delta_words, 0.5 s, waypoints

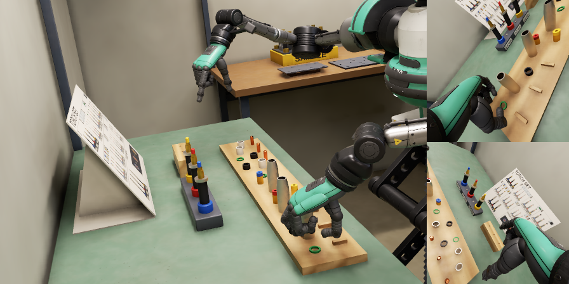R -39 337 1415, 0 100 0, -74 0 -67, 71, tips 15 -12 123, 15 105 124, 6 43 74, -9 40 66, -21 39 60. L 125 495 832, 0 100 0, 95 0 -31, 16, tips 17 -25 106, 17 -69 107, 6 -44 74, -10 -40 66, -22 -39 60. Base. Camera 519, -4 32 95, 99 12 0

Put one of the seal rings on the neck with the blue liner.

R close 1t500500501i500500500m500500501r500500500l499500499 L down 27 near 3 tipright 1 close 3t500499501i500502501m500500500r500500499l501500499 B500500500
